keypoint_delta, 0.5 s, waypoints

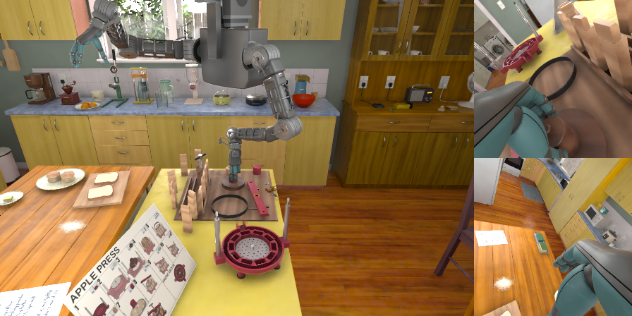R -583 167 1225, 0 100 0, -67 0 -74, 96, tips 15 -12 123, 21 106 124, 4 106 125, -13 107 122. L -22 765 1370, 0 100 -1, -5 1 100, 39, tips 15 -19 124, 24 -74 125, 6 -74 125, -10 -40 63. Base. Camera 1692, 0 44 90, 100 0 0

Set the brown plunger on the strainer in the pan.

R500500500 L503468481501499484500499513t502471492i498515496m499515495r500500496 B500500500
